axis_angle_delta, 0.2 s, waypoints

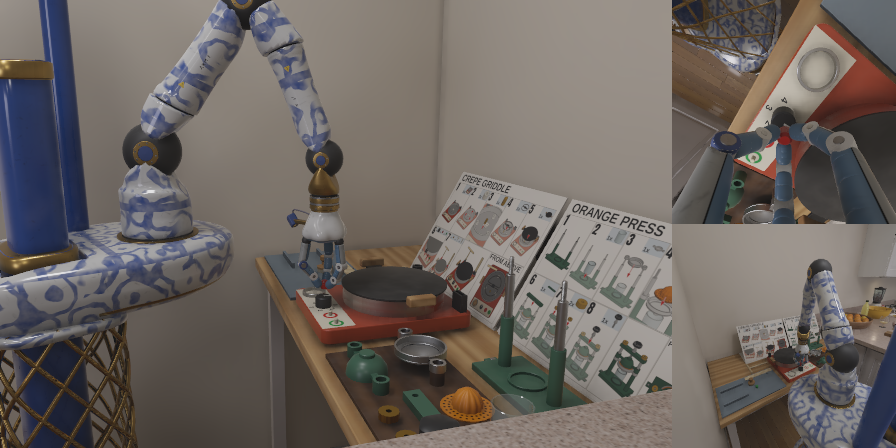R 320 -218 92, 0 0 -100, 95 -31 0, 12, tips 0 -13 146, 13 7 146, -11 6 146. Base. Camera -349 -1110 462, 60 77 -22, 79 -62 0

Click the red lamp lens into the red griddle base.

position: -1.9 -3.8 -1.1; rotation: -0.04 0.03 -1.00 9.8; gripper: 0.0; thumb: 0.0 0.9 -0.4; index: -1.3 -0.7 -0.7; middle: 1.3 -0.7 -0.7
base: 0.0 0.0 0.0
